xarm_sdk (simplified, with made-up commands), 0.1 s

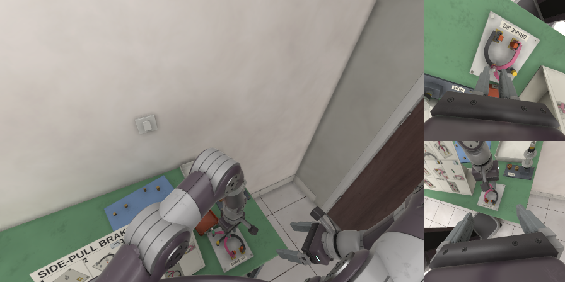R 266 -235 254, 36 55 -75, 79 -61 -8, 94. L 363 -70 74, -3 1 -100, -65 76 2, 23. Base. Camera 24 -2 909, 72 1 -70, 1 -100 0
right.set_servo_cartesian([265.7, -234.5, 254.4, -174.3, -40.8, 48.4])
right.set_gripper_position(850)
left.set_servo_cartesian([363.1, -69.6, 74.1, 178.7, -1.0, -139.6])
left.set_gripper_position(211)
base.move(0.0, 0.0, 0.0)

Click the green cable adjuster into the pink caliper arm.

right.set_servo_cartesian([265.6, -234.4, 254.0, -174.4, -40.8, 48.5])
left.set_servo_cartesian([363.0, -69.4, 71.2, 178.8, -1.0, -139.7])
base.move(-0.1, 0.0, 0.0)
